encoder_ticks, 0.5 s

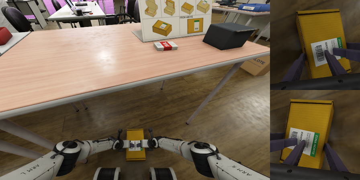R joints 33 5 -104 29 98 -15 -168, 379 -56 80, 15 35 -92, 8 -93 -35, 62. L joints 34 4 -110 31 92 -12 -154, 377 50 80, 17 -34 -92, -4 -94 34, 63. Torso joints 11. Base. Head 0 46. Camera 151 0 981, 69 0 -72, 0 -100 0
2421,2105,867,2381,3165,1876,132,62,2437,2099,792,2404,3094,1907,298,63,11,0,0,2048,2048,2571

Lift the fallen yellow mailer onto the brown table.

2422,2091,857,2375,3151,1877,159,62,2431,2080,803,2384,3100,1903,283,62,11,0,0,2048,2047,2571
